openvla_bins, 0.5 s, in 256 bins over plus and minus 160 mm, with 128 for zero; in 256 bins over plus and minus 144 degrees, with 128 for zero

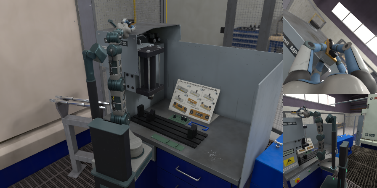R -91 -465 1570, 28 -49 82, 96 9 -27, 33, tips 0 -26 157, 22 0 159, 0 26 157, -27 0 164. Base. Camera 1034, -4 -91 -42

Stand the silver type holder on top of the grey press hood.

121 137 148 125 128 129 29 128 128 128 128 128 128 128 128 128 128 128 128 128 128 128
